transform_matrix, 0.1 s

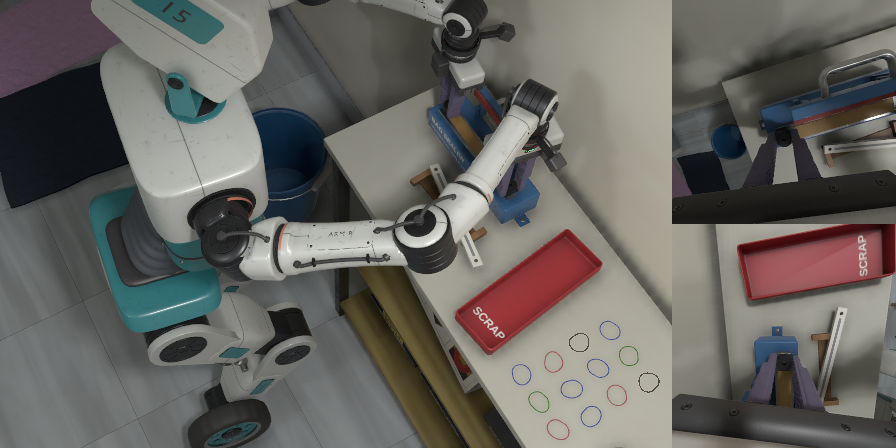R 571 -225 84, 0 0 -100, -100 3 0, 25. L 544 -20 83, 0 0 -100, -2 -100 0, 24. Base. Camera -54 -970 1620, 17 45 -88, 93 -37 -1
right matrix: -0.033 -0.999 0.002 0.571 -0.999 0.033 0.001 -0.225 -0.001 -0.002 -1.000 0.084; gripper: 0.025
left matrix: 1.000 -0.020 -0.003 0.544 -0.020 -1.000 -0.001 -0.020 -0.003 0.001 -1.000 0.083; gripper: 0.024
base: 0.000 0.000 0.000

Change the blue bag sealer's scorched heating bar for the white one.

right matrix: 0.464 -0.886 0.002 0.571 -0.886 -0.464 0.002 -0.225 -0.001 -0.002 -1.000 0.084; gripper: 0.000
left matrix: 0.884 0.467 -0.002 0.545 0.467 -0.884 -0.002 -0.019 -0.003 0.001 -1.000 0.084; gripper: 0.000
